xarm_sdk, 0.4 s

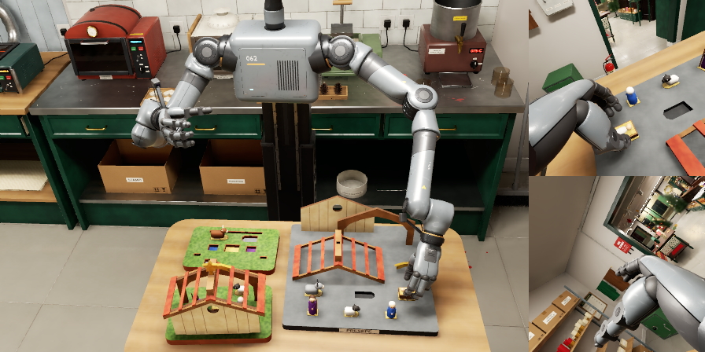R 615 -105 602, 12 98 17, 98 -15 13, 96, tips 17 -13 122, 29 106 123, 6 107 125, -18 107 121. L 623 442 77, 1 -30 -95, -100 -5 1, 44, tips 17 -17 124, 26 -77 124, 6 -77 125, -13 -40 67. Base. Camera 1660 284 1251, -78 -18 -60, -17 98 -7
right.set_servo_cartesian([614.7, -104.8, 602.5, 37.0, -77.9, -134.9])
right.set_gripper_position(850)
right.move_thumb(16.8, -12.7, 121.9)
right.move_index(29.1, 106.0, 123.5)
right.move_middle(5.6, 107.0, 124.6)
right.move_ring(-18.0, 106.8, 121.1)
left.set_servo_cartesian([622.6, 441.5, 77.0, 179.6, -17.4, -86.9])
left.set_gripper_position(387)
left.move_thumb(16.7, -16.6, 123.5)
left.move_index(26.2, -76.5, 124.3)
left.move_middle(5.6, -77.0, 124.7)
left.move_ring(-13.1, -40.0, 66.9)
base.move(0.0, 0.0, 0.0)

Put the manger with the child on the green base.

right.set_servo_cartesian([614.1, -105.4, 602.7, 37.0, -77.8, -134.8])
left.set_servo_cartesian([621.8, 442.0, 72.2, 179.7, -17.1, -86.9])
left.move_thumb(16.8, -16.3, 123.5)
left.move_index(26.7, -76.5, 124.3)
left.move_middle(5.6, -77.4, 124.7)
left.move_ring(-13.1, -40.0, 67.0)
